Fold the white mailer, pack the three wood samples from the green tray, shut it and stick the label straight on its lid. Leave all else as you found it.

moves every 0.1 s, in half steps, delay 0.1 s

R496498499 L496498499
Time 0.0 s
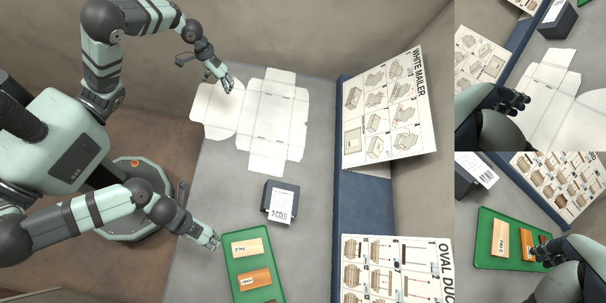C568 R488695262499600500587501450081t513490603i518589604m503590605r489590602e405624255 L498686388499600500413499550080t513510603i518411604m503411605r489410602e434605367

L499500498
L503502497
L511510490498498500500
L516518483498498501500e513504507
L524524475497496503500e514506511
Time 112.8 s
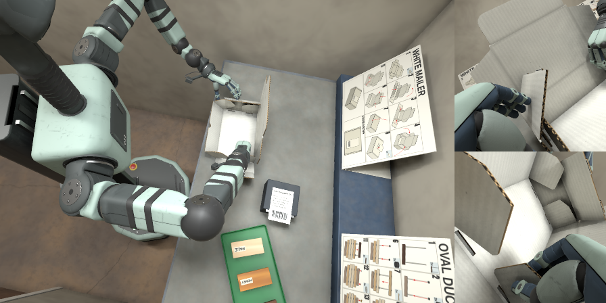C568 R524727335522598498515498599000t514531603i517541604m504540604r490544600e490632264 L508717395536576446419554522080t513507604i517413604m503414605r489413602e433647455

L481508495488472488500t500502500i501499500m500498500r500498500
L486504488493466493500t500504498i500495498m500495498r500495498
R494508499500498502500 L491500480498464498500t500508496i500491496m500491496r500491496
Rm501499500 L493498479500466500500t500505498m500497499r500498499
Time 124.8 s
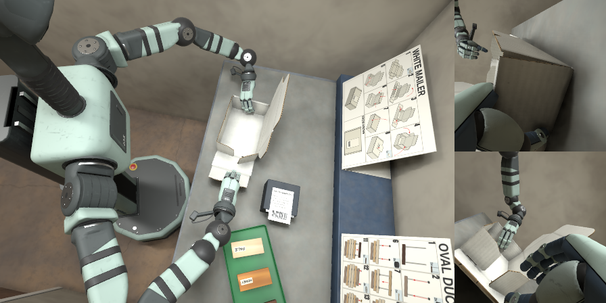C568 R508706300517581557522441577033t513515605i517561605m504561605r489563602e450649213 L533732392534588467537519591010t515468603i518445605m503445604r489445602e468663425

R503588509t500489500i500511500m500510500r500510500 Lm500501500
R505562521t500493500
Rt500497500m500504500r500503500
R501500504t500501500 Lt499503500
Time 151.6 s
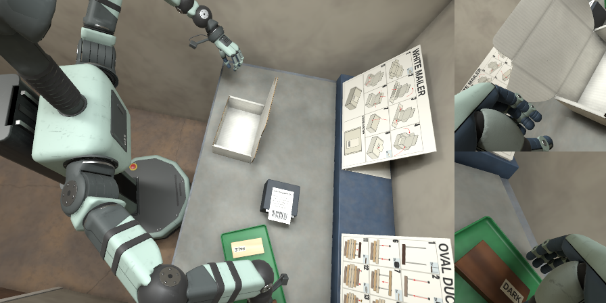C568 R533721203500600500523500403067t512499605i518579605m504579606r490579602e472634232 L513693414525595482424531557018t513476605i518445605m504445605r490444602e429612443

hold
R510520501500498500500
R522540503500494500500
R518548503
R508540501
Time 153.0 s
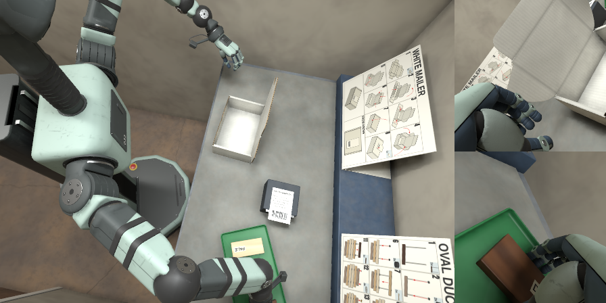C568 R536733203500600499525499403065t512500605i518577605m503578605r490577602e478642235 L513693414525595482424531557018t513476605i518445605m504445605r490444602e429612443

Rt500510500i500490500m500489500r500490500
Rt500511500i500490500m500488500r500490500
Rt500511500i500496500m500495500r500495500
Rt500501500i500495500m500495500r500496500
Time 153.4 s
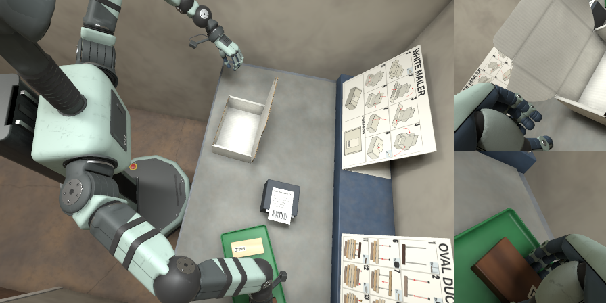C568 R536733204500600500525500403048t512506605i518568606m503567605r490566602e478641235 L513693414525595482424531557018t513476605i518445605m504445605r490444602e429612443

Rt500506500i500496500m500499500r500499500
Rt501514499i500492499m500497499r500498500
Rt501522497i500490498m500496499r500498500
R496500501e502508498
R498494500t501522497i499488498m500493499r500497499
R498482500
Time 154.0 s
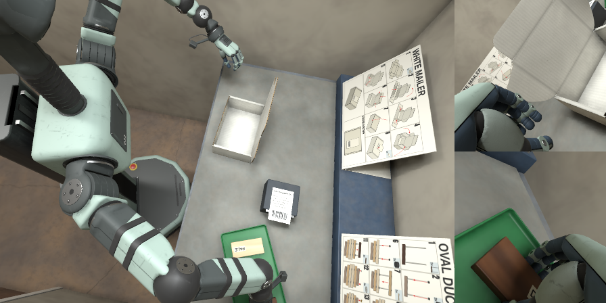C568 R536733204500600500525500403046t513508605i518567605m503567605r490566602e477642234 L513693414525595482424531557018t513476605i518445605m504445605r490444602e429612443

R498452500
R496430501
R496446501
R496476499
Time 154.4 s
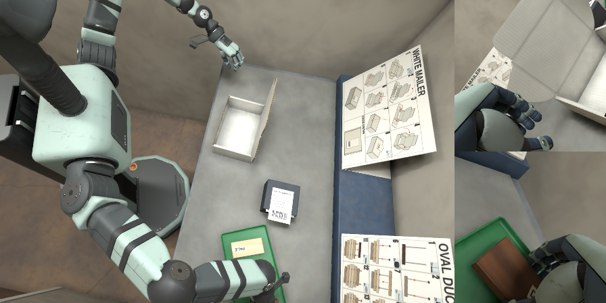C568 R536723204501600500525500403046t513508605i517566605m503566605r489566602e474636233 L513693414525595482424531557018t513476605i518445605m504445605r490444602e428612442

R498496500
Rt499521497i500487498
hold
hold
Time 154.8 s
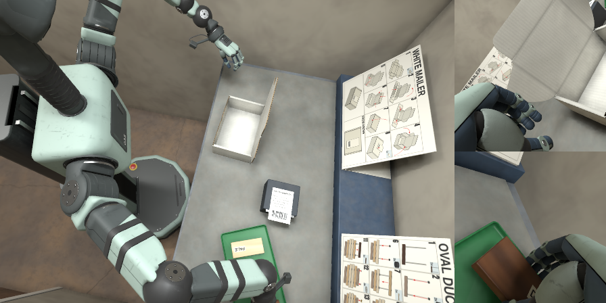C568 R536722203500600500525500403046t513508605i517566605m503566605r489566602e474636233 L513693414525595482424531557018t513476605i518445605m504445605r490444602e429612442

R495460509500494500500
R491428521500488500500
R484432542500476500500
R475462557500468500500
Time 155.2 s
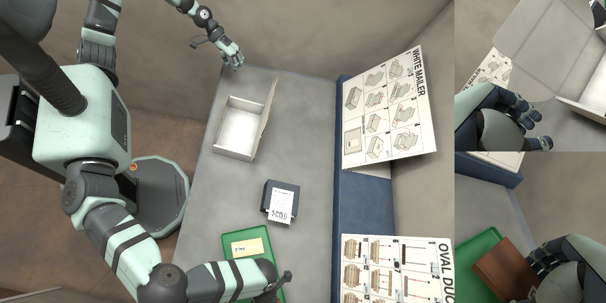C568 R535713206500600500531500405046t513508605i517566605m503566605r489566602e469629231 L513693414525595482424531557018t513476605i518445605m504445605r490444602e428612443

R474484563500462500500
R476492565500460500500e463494474
R476496565500460500500e467500475
R474494565500460500500
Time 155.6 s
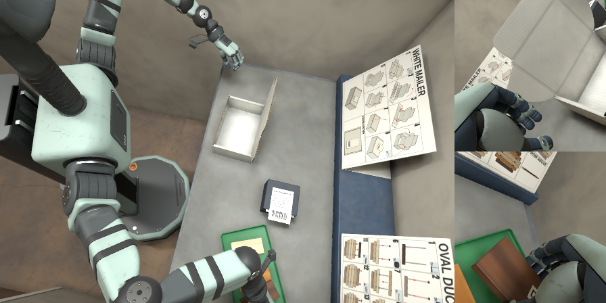C568 R530710220500600500556500417046t513508605i517566605m503566605r489566602e461627225 L513693414525595482424531557018t513476605i518445605m504445605r490444602e429612442

R474494565500460500500
R474496565500462500500
R476496567500462500500
R476494565500462500500
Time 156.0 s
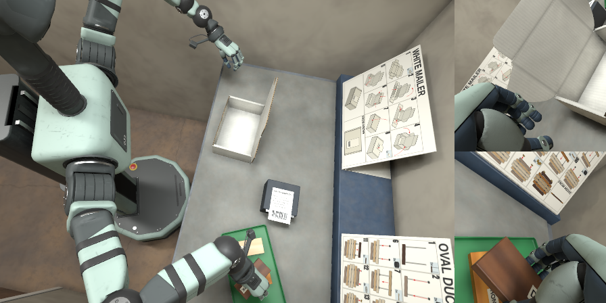C568 R525709233501600500577499436046t513508605i517566605m503566605r489566602e455627222 L513693414525595482424531557018t513476605i518445605m504445605r490444602e429612443

R476494565502460500500
R474494565502460500500t498521497i500488498
R474496565500460500500e489510490
R476496565500462500500e493510493
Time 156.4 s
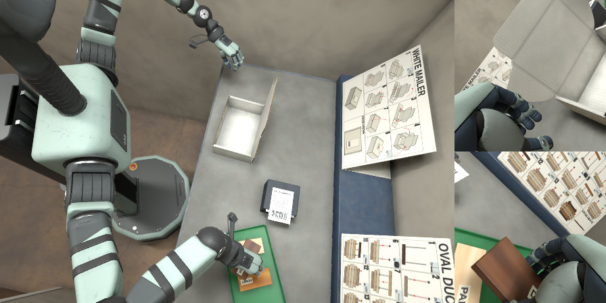C568 R521708247501600500592499460046t512508605i517566605m503566605r489566602e452628219 L513693414525595482424531557018t513476605i518445605m504445605r490444602e429612443

R476496565500462502500
R476494565500460500500
R474494565500460500500
R474494565502460500500t501521497
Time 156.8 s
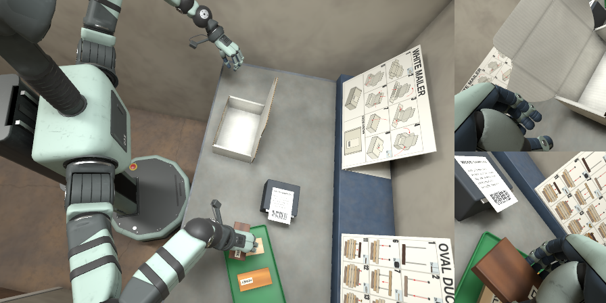C568 R516707261501600500599499488046t511508604i518566605m503566605r489566602e451629218 L513693414525595482424531557018t513476605i518445605m504445605r490444602e429612442

R476494565500460500500
R476494565500462500500
R476496565500462500500
R478496565500460500500
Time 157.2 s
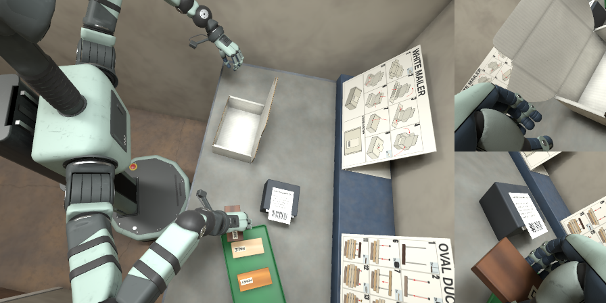C568 R512706274500600500599500516046t511508604i518566605m503566605r489566602e452627220 L513693414525595482424531557018t513476605i518445605m504445605r490444602e429612442

R478496565500460500500
R480496568502460500500
R484498568502462500500
R486498567500462500500e535490525
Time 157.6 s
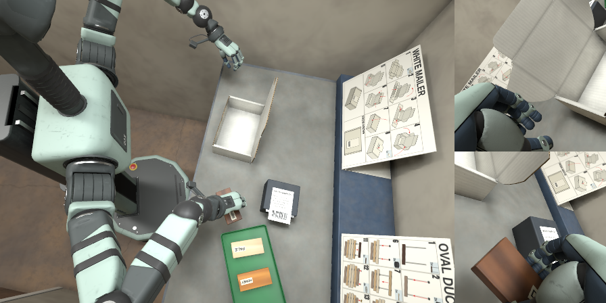C568 R508706288500600500590500543046t511508604i518566605m503566605r489566602e457624224 L513693414525595482424531557018t513476605i518445605m504445605r490444602e429612442

R488498569500460500500
R490498569500460500500
R491498570502460500500
R495498572502462500500t502521497
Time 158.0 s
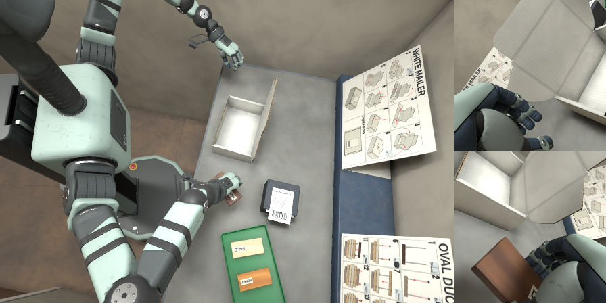C568 R506706303500600500574500567046t511508604i518566605m503566605r489566602e465622231 L513693414525595482424531557018t513476605i518445605m504445605r490444602e429612443

R498498577500462500500
R500500583500462500500
R506500592500462500500
R511500599500464500500
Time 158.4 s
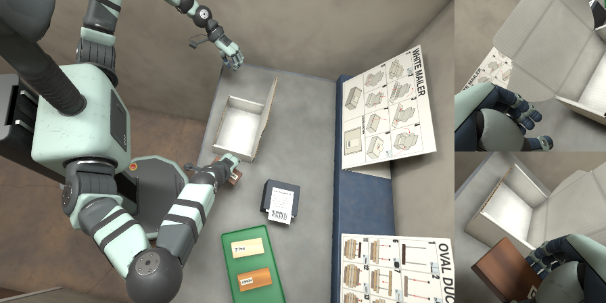C568 R506706319500600500553500585046t512508605i518566605m503566605r489566602e475619245 L513693414525595482424531557018t513476605i518445605m504445605r490444602e429612443

R519500602502472500500e550506586
R525500601502478500500e545514588
R529500600502484498500
R532502598500488498500
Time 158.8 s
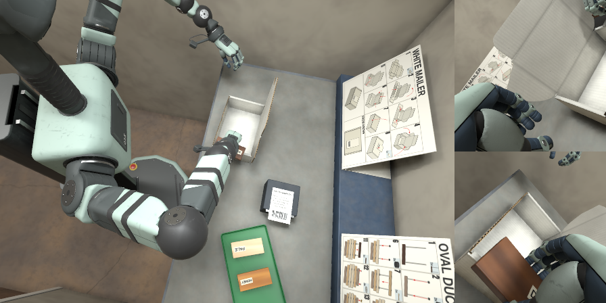C568 R511706341499600500535500594046t512508605i518566605m503566605r489566602e484620263 L513693415525595482423531557018t513476605i518445605m504445605r490444602e429612443

R532508596500490500500
R531510588502492500500
R520508554
R507502517500498498500
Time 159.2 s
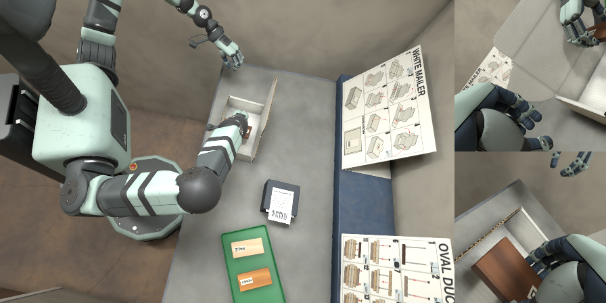C568 R518708360499600500529500596046t512508605i518566605m503566605r489566602e489624280 L513694415525595482424531556018t513476605i518445605m504445605r490444602e428612442

hold
hold
hold
hold
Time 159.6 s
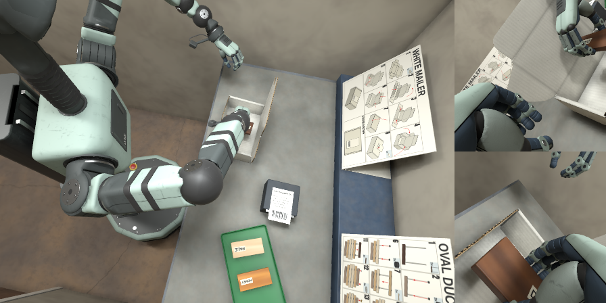C568 R518709361500600500529500596046t512508605i518566605m503566605r489566602e489624280 L513693414525595482424531557018t513476605i518445605m504445605r490444602e428612442

R500500498
R501498496
R499498494
hold
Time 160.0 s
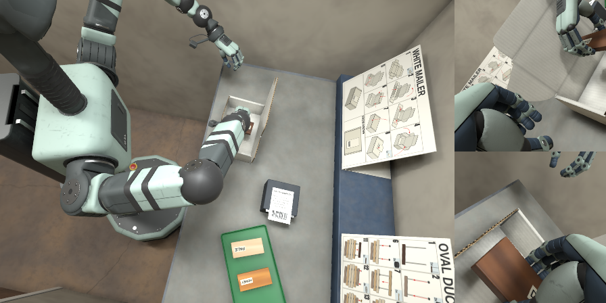C568 R519709361500600500529500596046t512508605i518566605m503566605r489566602e489624280 L513693415525595482424531557018t513476605i518445605m504445605r490444602e428612443

hold
hold
R508536513
R516574527
